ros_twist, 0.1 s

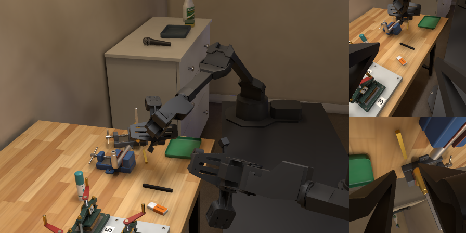R 422 -131 95, 32 -58 -75, 93 33 14, 28. L 219 256 276, 41 -83 -38, -89 -26 -38, 66. Camera 202 1048 792, 10 -89 -45, -100 -10 -3

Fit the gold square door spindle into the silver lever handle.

right_twist: {linear: {x: 0.020, y: 0.002, z: -0.107}, angular: {x: -0.24, y: 0.37, z: -0.20}}
right_gripper: {position: 0.028}
left_twist: {linear: {x: 0.000, y: 0.000, z: 0.000}, angular: {x: 0.00, y: 0.00, z: 0.00}}
left_gripper: {position: 0.066}
